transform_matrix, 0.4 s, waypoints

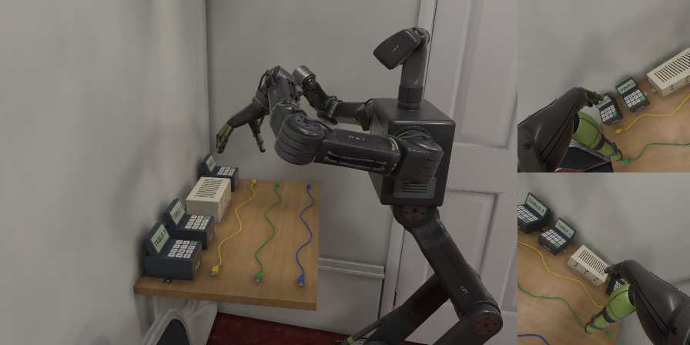R 419 -264 305, -1 0 -100, 100 0 -1, 96, tips 15 -12 123, 21 106 124, 4 106 125, -13 107 122, -28 104 102. L 491 39 348, -1 0 -100, -100 0 1, 96, tips 15 12 123, 21 -106 124, 4 -106 125, -13 -107 122, -28 -104 102. Base. Camera 356 1284 757, 6 -93 -36, -100 -7 1
right matrix: 0.000 1.000 -0.006 0.419 1.000 0.000 0.000 -0.264 0.000 -0.006 -1.000 0.305; gripper: 0.096; thumb: 0.015 -0.012 0.123; index: 0.021 0.106 0.124; middle: 0.004 0.106 0.125; ring: -0.013 0.107 0.122; little: -0.028 0.104 0.102
left matrix: 0.002 -1.000 -0.008 0.491 -1.000 -0.002 -0.001 0.039 0.001 0.008 -1.000 0.348; gripper: 0.096; thumb: 0.015 0.012 0.123; index: 0.021 -0.106 0.124; middle: 0.004 -0.106 0.125; ring: -0.013 -0.107 0.122; little: -0.028 -0.104 0.102
base: 0.000 0.000 0.000

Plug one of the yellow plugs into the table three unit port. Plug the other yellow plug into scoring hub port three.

right matrix: 0.000 1.000 -0.002 0.414 1.000 0.000 0.001 -0.265 0.001 -0.002 -1.000 0.307
left matrix: 0.001 -1.000 -0.002 0.486 -1.000 -0.001 0.001 0.037 -0.001 0.002 -1.000 0.352
base: 0.025 0.009 -0.027
